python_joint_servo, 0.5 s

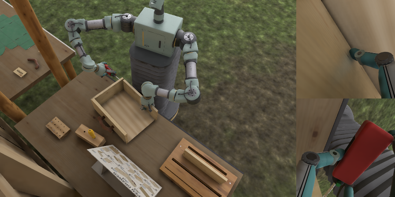R joints 91 65 -122 117 135 -89 -90, 252 -310 831, -53 20 -82, -77 29 57, 82, tips 0 -9 144, 65 43 147, -47 37 151. L joints 79 29 -102 116 -136 94 39, 398 91 808, 1 -1 -100, 92 -39 1, 8, tips 0 15 145, 5 -9 141, -5 -9 141. Torso joints 354. Base. Camera 1076 372 2141, -48 -19 -86, -40 91 2
right.servo_j([1.583, 1.138, -2.131, 2.047, 2.364, -1.552, -1.579])
right.gripper.move(0.082)
right.move_thumb(0.000, -0.009, 0.144)
right.move_index(0.065, 0.043, 0.147)
right.move_middle(-0.047, 0.037, 0.151)
left.servo_j([1.373, 0.503, -1.781, 2.027, -2.370, 1.638, 0.679])
left.gripper.move(0.008)
left.move_thumb(0.000, 0.015, 0.145)
left.move_index(0.005, -0.009, 0.141)
left.move_middle(-0.005, -0.009, 0.141)
torso.move(0.354)
base.move(0.000, 0.000, 0.000)

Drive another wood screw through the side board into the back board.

right.servo_j([1.581, 1.114, -2.123, 2.038, 2.385, -1.540, -1.572])
right.gripper.move(0.068)
right.move_thumb(0.000, 0.023, 0.117)
right.move_index(0.037, 0.016, 0.152)
right.move_middle(-0.028, 0.009, 0.150)
left.servo_j([1.348, 0.498, -1.795, 2.005, -2.383, 1.620, 0.676])
left.gripper.move(0.047)
left.move_thumb(0.000, -0.026, 0.110)
left.move_index(-0.030, 0.017, 0.096)
left.move_middle(0.030, 0.017, 0.095)
